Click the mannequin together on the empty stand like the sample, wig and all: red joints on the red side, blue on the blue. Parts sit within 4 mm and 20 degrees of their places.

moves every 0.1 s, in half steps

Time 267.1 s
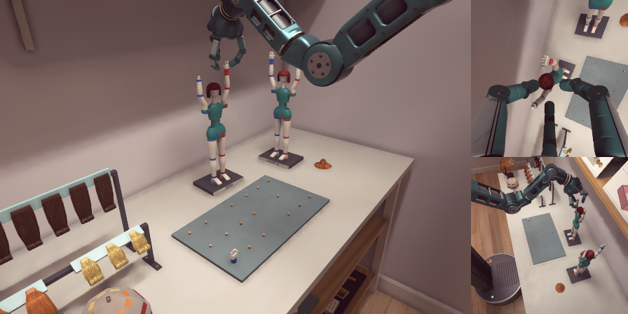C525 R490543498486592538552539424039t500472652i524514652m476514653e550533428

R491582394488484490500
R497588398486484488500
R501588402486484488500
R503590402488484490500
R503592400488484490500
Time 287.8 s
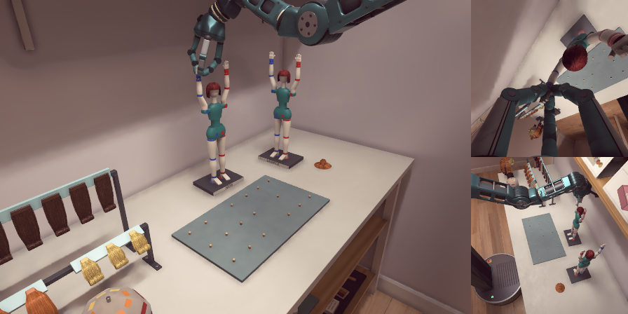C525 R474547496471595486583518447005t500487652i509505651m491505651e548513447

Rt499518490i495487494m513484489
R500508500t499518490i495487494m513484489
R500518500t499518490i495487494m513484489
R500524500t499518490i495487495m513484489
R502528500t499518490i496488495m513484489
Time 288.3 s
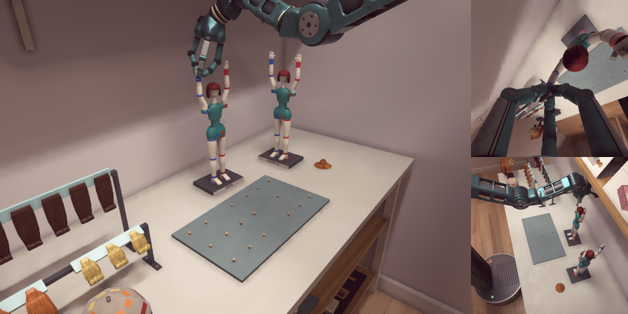C525 R474547496470594486583519447005t500487652i508505651m491505651e548513447

R502530502t499518489i496488495m513484489
Rt499518489i496488495m513484489
R500530504t500515492i484491489m518489488
R500530504
hold
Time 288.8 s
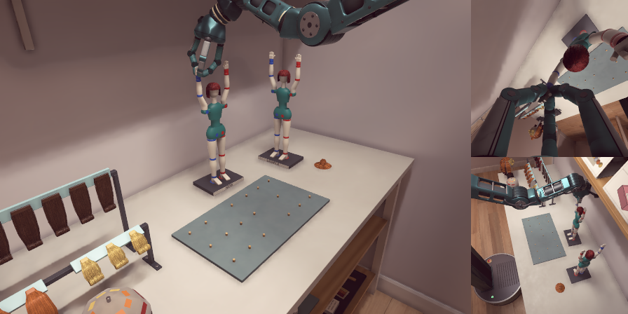C525 R474548496469594486582519447005t500487651i508504650m491505651e548513447

hold
R502510504
R502494504
R498492504
hold
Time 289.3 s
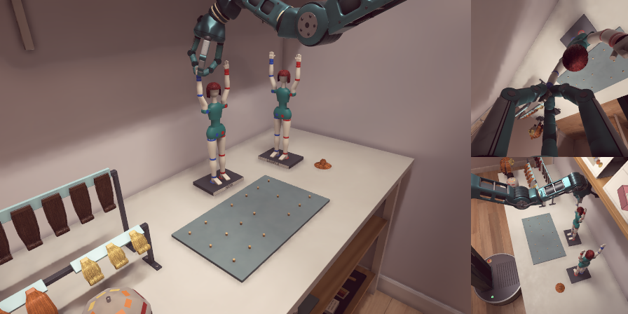C525 R474547496471595485583517447005t500486652i508505650m492505651e548513447

hold
hold
hold
hold
R500494500500500500500t500512494i488493492m514492491
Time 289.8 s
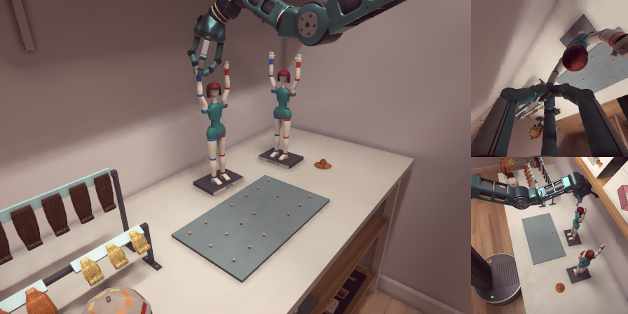C525 R474547496471595485583517447005t500486652i508505650m492505651e548513447

R500494500t500504498i496497497m505497497
Rt500499500i501500500m499500500
Rt500499500m499501500
Rt500499500i501501500m498501500
Rt500498500i502501500m498501500
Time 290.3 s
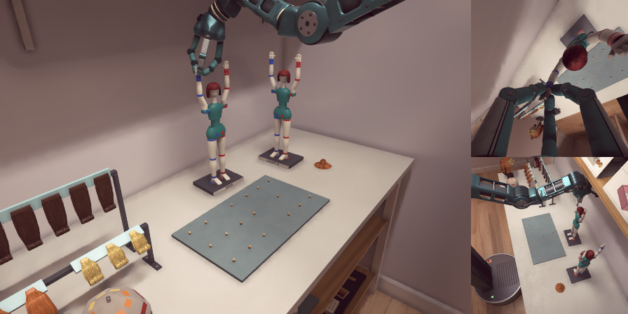C525 R474546496471595485583517447010t500484653i511506651m490506652e548512447

Rt500494500i505503500m493504500
Rt500489499i513507500m488507500
Rt500491500i513507501m488507501
Rt500494500i509505501
Ri504502501
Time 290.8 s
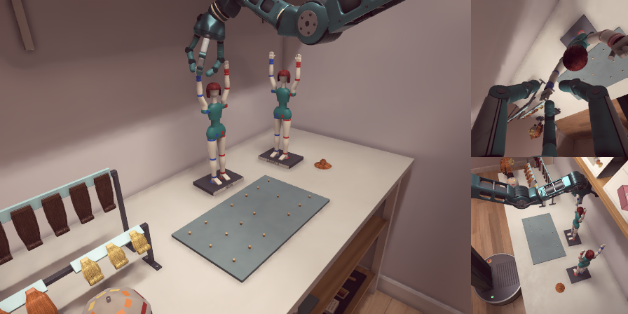C525 R474546496471595485583517447038t500473652i523514652m477513652e548512447

hold
hold
R502490498506500506500
R502480498510500512500
R504470498516500518500
R506464498518500522500
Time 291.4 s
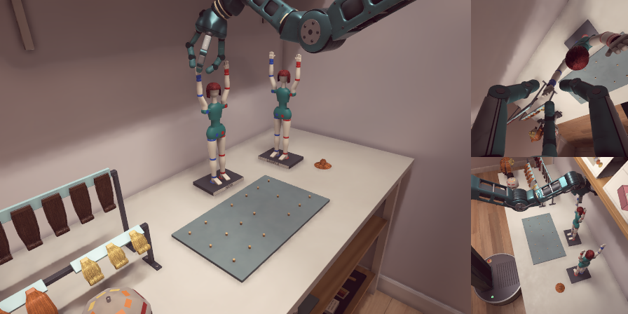C525 R474544496466593490582524448038t500472652i524514652m476514652e550518445

R522468498514500524500
R542474502508498522500
R568484514498498510500
R588494529488500496500
R596502539482504484500
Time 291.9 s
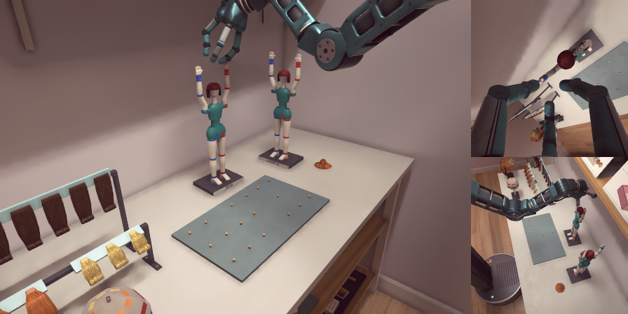C525 R487537499453588495577539450038t500472652i524514652m476514652e560526445

R596506545482506478500
R592510547484508476500
R588514549484510476500
R584514551486514476500
R580514551490516476500
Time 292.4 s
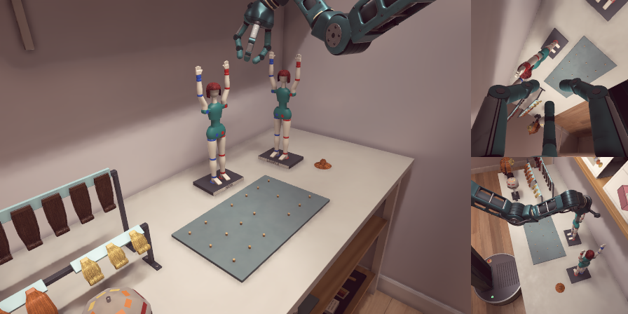C525 R512540511470594485578515439038t500472652i524514652m476514652e567519456

R574516548492516478500
R566514540494514482500
R556510534496512484500
R542508526498510488500
R524504514498506492500
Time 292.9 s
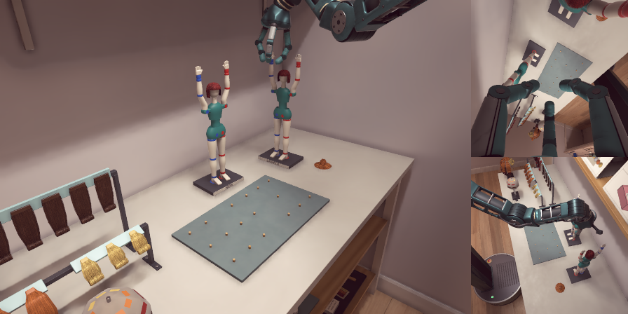C525 R529543520483597482571499429038t500472652i524514652m476514652e572513461

hold
hold
hold
hold
hold
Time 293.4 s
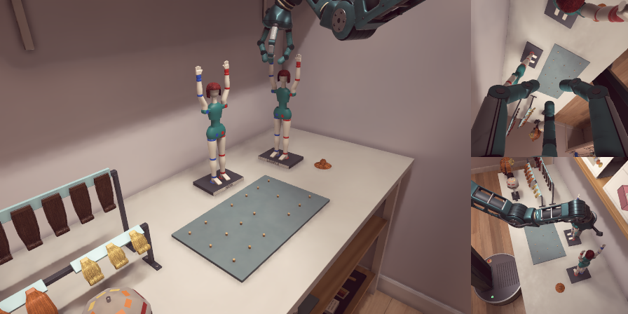C525 R530543521484597481570498429038t500472652i524514652m476514652e572512462

hold
hold
hold
hold
hold
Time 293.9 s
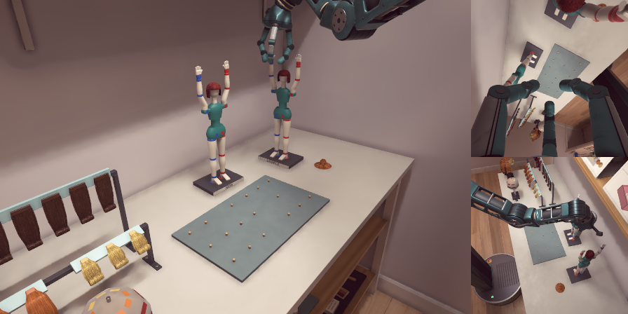C525 R530543521484597482570498429038t500472652i524514652m476514652e572512462

hold
hold
hold
hold
hold
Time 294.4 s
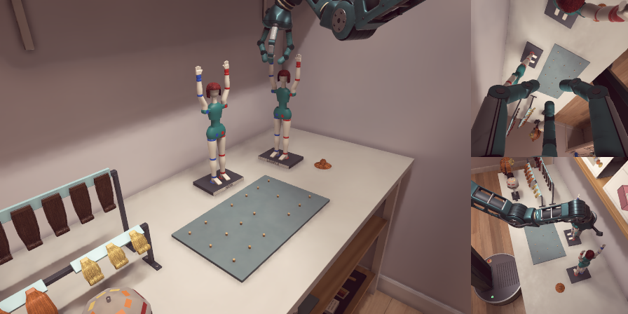C525 R530543521484597482570498429038t500472652i524514652m476514652e572512462

done
